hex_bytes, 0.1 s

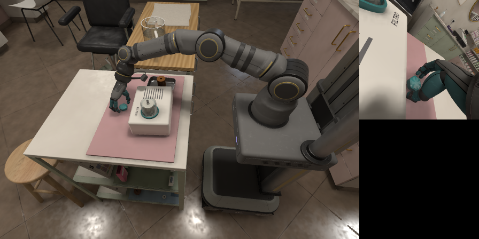R -251 589 512, 0 100 0, -61 0 -79, 46, tips 13 10 105, 20 68 105, 6 69 105. Base. Camera 619, -1 80 60, 100 1 0

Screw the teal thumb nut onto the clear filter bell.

7FA8038068008008007D57FF83B8008007DE8008007E07FD800800800
